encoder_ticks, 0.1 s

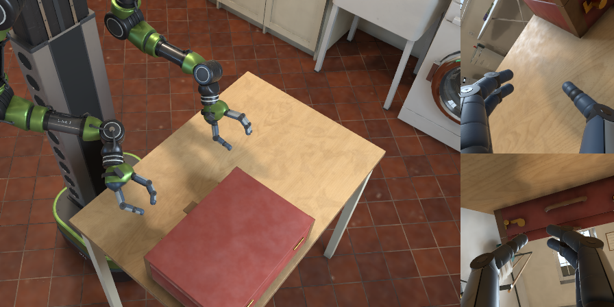R joints -36 -26 105 -67 -77 -3, 437 -179 101, 91 -1 -41, 8 98 16, 28, tips 0 -23 146, 12 22 147, -12 22 147. L joints 6 -23 111 26 -67 11, 475 207 88, 87 1 -50, -40 -57 -72, 72, tips 0 47 146, 12 -43 147, -12 -43 147. Torso joints 718. Base. Camera 1065 -647 1323, -36 50 -79, 77 63 5
1643,1747,3245,1281,1175,2019,28,0,-23,146,12,22,147,-12,22,147,2118,1789,3309,2343,1288,2178,72,0,47,146,12,-43,147,-12,-43,147,718,0,0,2048

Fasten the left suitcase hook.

1699,1739,3274,1381,1219,2062,29,0,-23,145,12,23,147,-12,23,147,2055,1772,3291,2368,1377,2224,63,0,42,146,12,-38,147,-12,-38,147,718,0,0,2048
